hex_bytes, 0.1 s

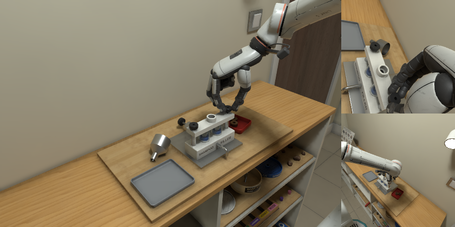R 167 426 737, 0 100 -2, -99 0 15, 17, tips 20 44 176, 33 81 178, 9 83 177, -14 61 80, -31 59 72. Base. Camera 577, -2 52 85, 100 4 0

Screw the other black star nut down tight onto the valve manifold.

8008008007F48029AAFC4800800800800800800800800800800800800800800800800800800
